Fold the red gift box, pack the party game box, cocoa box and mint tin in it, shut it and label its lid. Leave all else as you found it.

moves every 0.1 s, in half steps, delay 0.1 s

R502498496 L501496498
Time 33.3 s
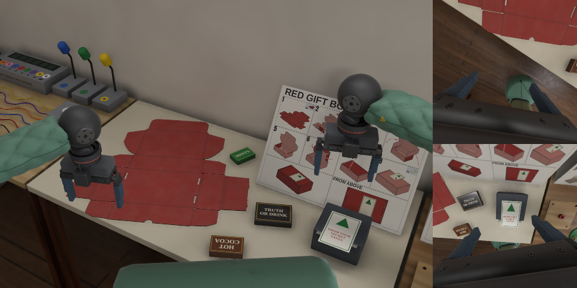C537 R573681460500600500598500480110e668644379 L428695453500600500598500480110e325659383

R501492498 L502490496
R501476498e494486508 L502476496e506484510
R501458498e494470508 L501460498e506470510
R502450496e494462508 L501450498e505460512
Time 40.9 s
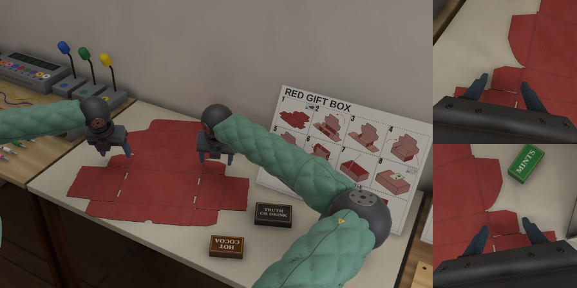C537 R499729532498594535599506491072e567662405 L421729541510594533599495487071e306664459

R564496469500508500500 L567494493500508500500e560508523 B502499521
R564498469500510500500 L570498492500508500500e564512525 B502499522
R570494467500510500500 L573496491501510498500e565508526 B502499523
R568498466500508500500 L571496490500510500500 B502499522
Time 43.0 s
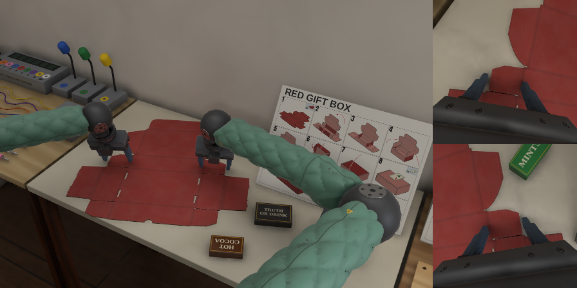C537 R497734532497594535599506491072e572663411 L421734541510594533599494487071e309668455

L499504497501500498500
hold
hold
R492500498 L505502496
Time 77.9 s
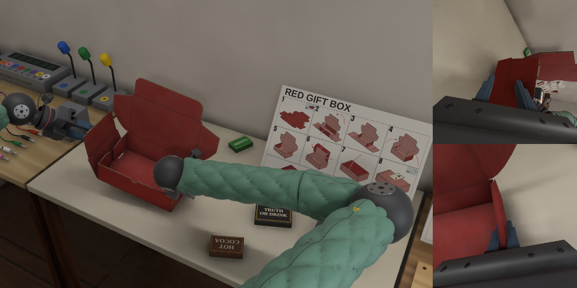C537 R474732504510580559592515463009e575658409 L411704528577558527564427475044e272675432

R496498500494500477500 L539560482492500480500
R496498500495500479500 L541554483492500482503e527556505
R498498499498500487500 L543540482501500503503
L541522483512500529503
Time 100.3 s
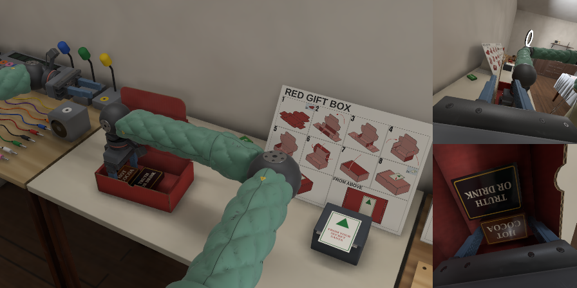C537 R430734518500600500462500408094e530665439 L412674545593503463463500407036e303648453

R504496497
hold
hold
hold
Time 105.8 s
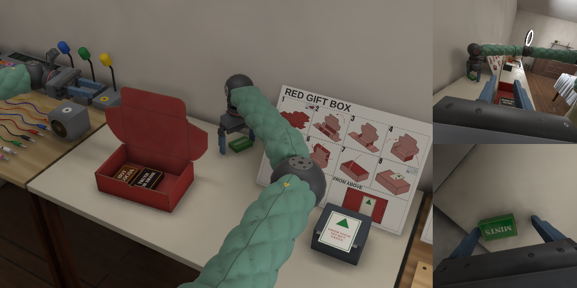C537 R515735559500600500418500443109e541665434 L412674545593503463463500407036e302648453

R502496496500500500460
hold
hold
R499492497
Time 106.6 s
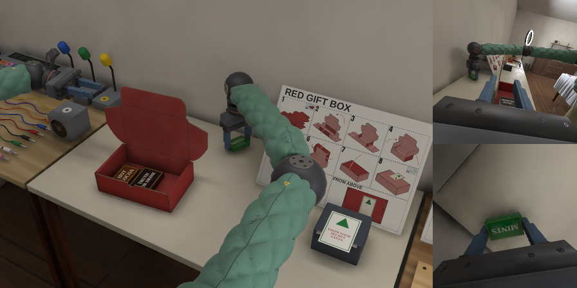C537 R515732559500600500418500443069e542663434 L412674545593503463463500407036e302648453

R501400498
R499406497
R500440496
R499474497
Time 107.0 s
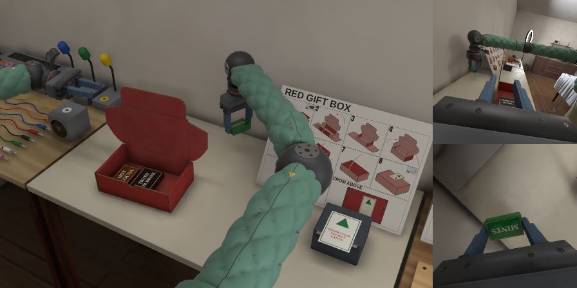C537 R516712559500600500418500443069e544653433 L412673545593503463463500407036e302648453

hold
hold
hold
hold
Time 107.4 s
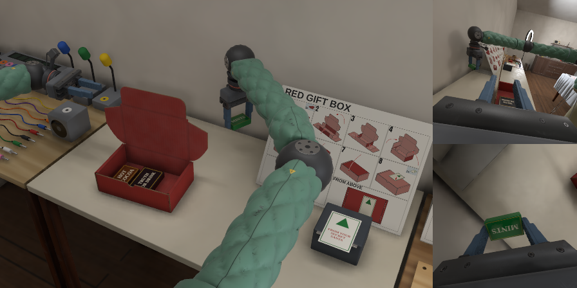C537 R515711559500600500418500443069e543653433 L412674545593503463463500407036e302648453

hold
R498496495
hold
hold
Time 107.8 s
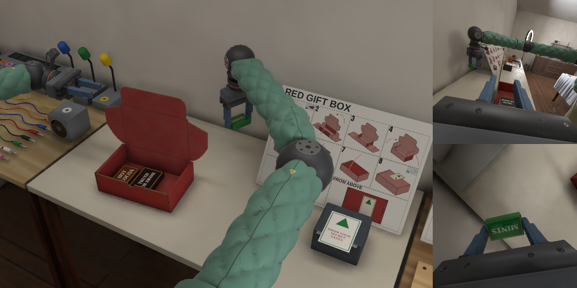C537 R515711558500600500418500443069e544653433 L412674545593503463463500407036e302648453

R501496498
hold
R498470492500498500500
R492428480500492500500
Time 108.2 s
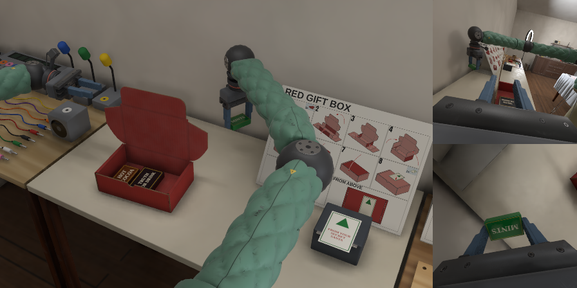C537 R515711559500600500418500443069e544653433 L412674545593503463463500407036e302648453

R483402459502484501500
R472406430500478500500
R462424409500474500500
R457436402500472500500e544478469
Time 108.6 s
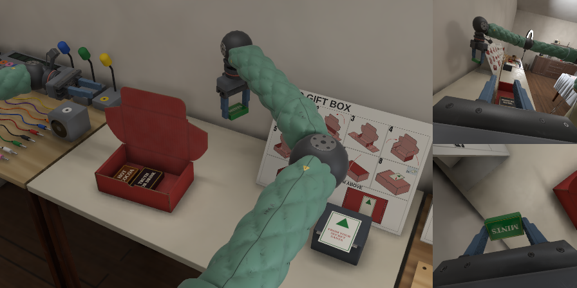C537 R511694548500600500426501433069e555645426 L412673545593503463463500407036e302648453

R456446399499472502500
R454448396497472501500
R451456397497472501500
R446460394498472499500
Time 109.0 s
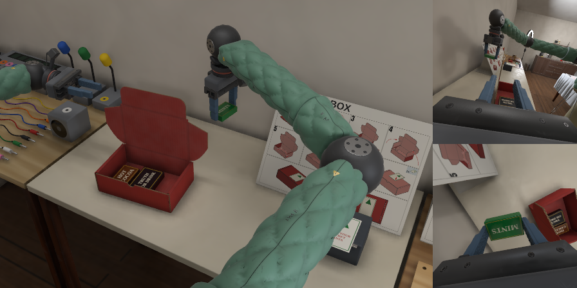C537 R501683528500600501440501420069e566641417 L412674545593503463463500407036e303648453

R439470393498472499500
R434486394497472501500
R428512405499478502500
R424538418499486502500
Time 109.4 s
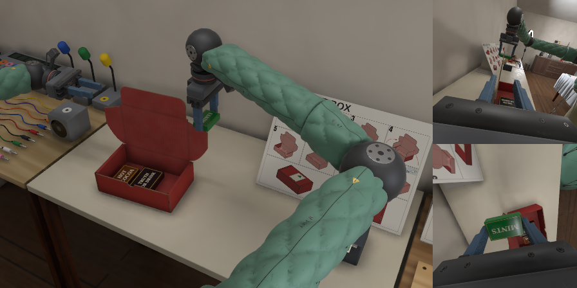C537 R490678510501600501455501411069e571640412 L412673545593503463463500407036e303648454

R421560435499492502500e483532518
R418578449e471538530
R421586478e459540539
R428584511
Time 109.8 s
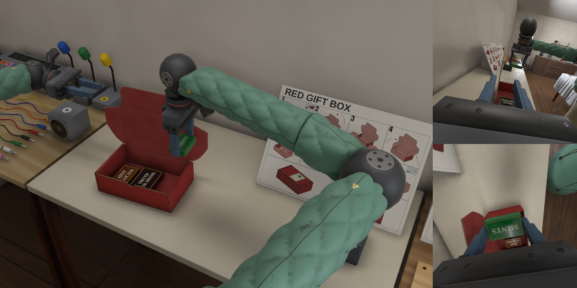C537 R473692496500600501461501408069e568646415 L412674545593503463463500407036e303648454

R441588534500500500500
R458592545
R476588537
R491572518
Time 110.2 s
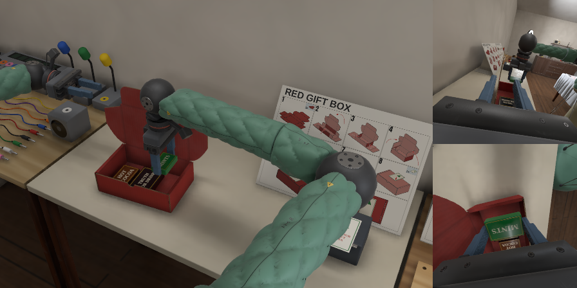C537 R462711503500600500462500408069e559655423 L412674545593503463463500407036e303648454

R501562503
R504554497
R502554496
R501554498
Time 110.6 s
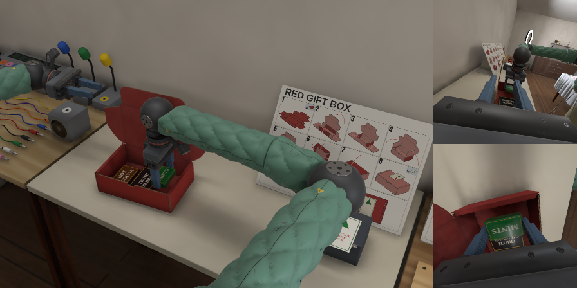C537 R461724505500600501461501408069e558661423 L412673545593503463463500407036e303648453

R498548499
R495530502
R493514501500500500510
R496502498500500500509
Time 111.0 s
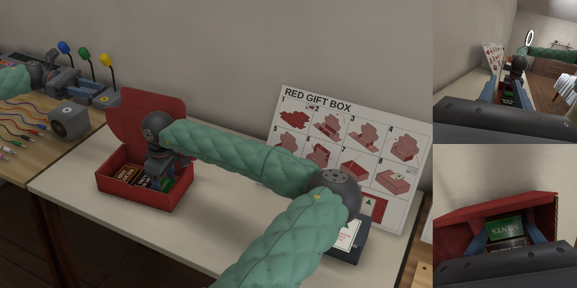C537 R460733505500600500461500408069e557665424 L412674545593503463463500407036e303648454

hold
R501496498
hold
hold
hold
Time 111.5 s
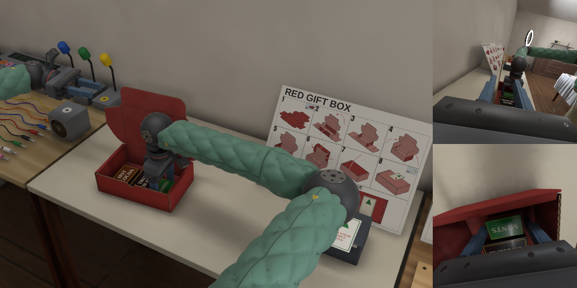C537 R460734505500600500461500408078e557665424 L412674545593503463463500407036e303648454

hold
hold
R503498499
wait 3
R501452498
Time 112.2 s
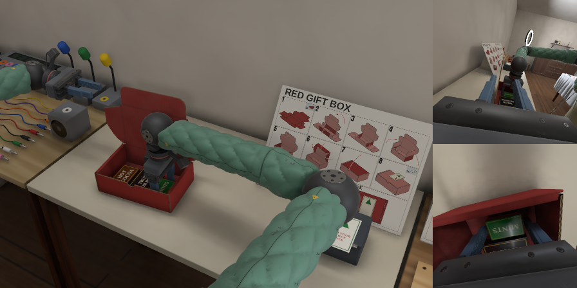C537 R460734505500600500461500408078e557665424 L412674545593503463463500407036e303648454

R501408498504500502496e500460504
R504380502526498511500
R513388500547496523492
R548410494556494530500
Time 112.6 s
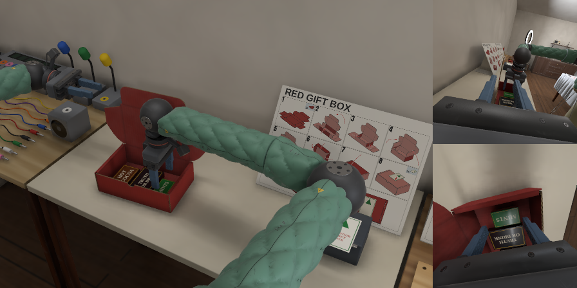C537 R461717506496599511462509408070e565657418 L412674545593503463463500407036e303648454

R582434483555490532496 L509496496
R605462474550486534500 L536498488
R613474472545484535496e612536349 L570500479500502500497
R617482485534482539500e593534357 L593502470
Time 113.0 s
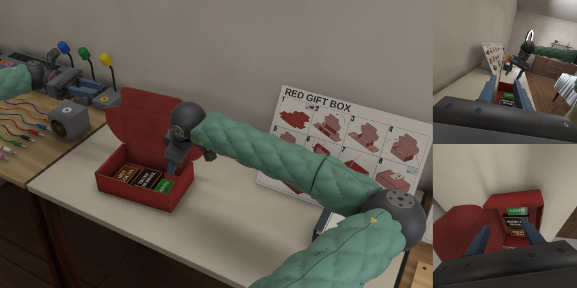C537 R474705503476588542464532413066e584660398 L414673544593503463463500407036e303648454

R611482505521482541495e562528388 L593500470500502500491
R592478545509484546500e529528441 L572500475
R563468581500484547496e493536505 L546498482500500500486
R537458601489486551500e464550555 L518500492
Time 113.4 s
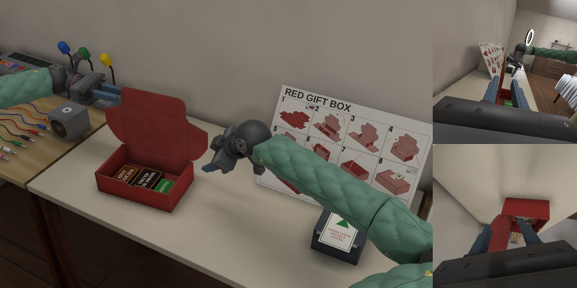C537 R496701504448568551464537414057e599665373 L432674539592503462462500408026e310648456

R519450601481488553497 L505498496500500500488
R470474577474492552500 L497498496
R425504555474496549500
R429516528483498532500
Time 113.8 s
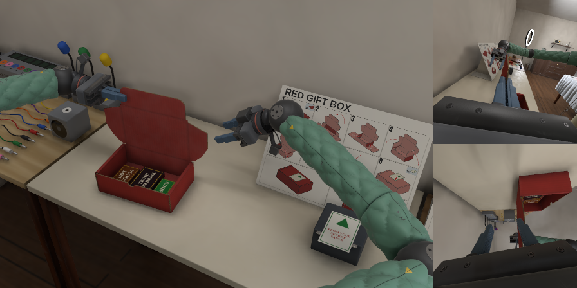C537 R500694524423550539462513408051e591674384 L435675538592503462462500408002e311648457

R466506509492500514500
hold
hold
L499496497
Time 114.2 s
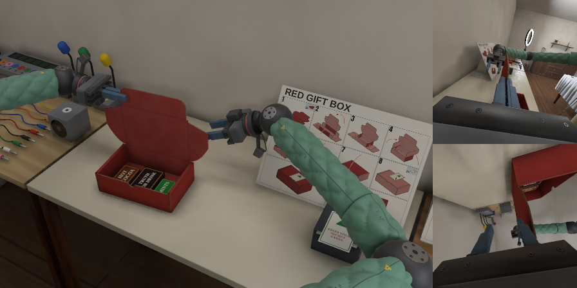C537 R492697528416541535461499408051e586681390 L436674538592503462462500408002e311648457

hold
R496498500
R494498499 L496496500
R494496499
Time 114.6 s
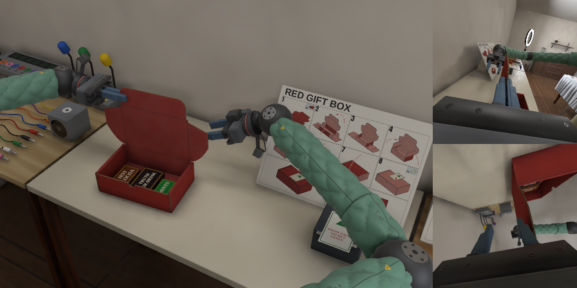C537 R491697528416541535462499408051e585681391 L436675538592503462462500408002e311648457

R495496497
R496496498
hold
R498496495
R499496477
